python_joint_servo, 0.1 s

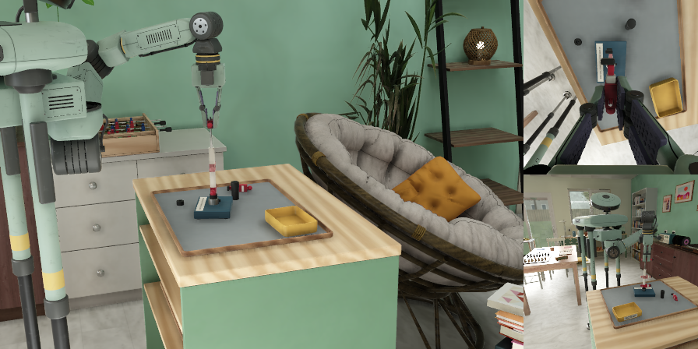R joints -68 116 63 113 55 102 -110, 597 16 260, 0 0 -100, 83 -56 0, 14. Torso joints 619. Base. Camera -270 -1560 615, 52 81 -27, 83 -55 -2
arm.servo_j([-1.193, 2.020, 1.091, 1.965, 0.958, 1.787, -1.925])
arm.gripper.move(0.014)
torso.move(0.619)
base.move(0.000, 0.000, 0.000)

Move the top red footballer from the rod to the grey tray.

arm.servo_j([-1.185, 2.065, 1.050, 1.881, 0.916, 1.848, -1.895])
arm.gripper.move(0.010)
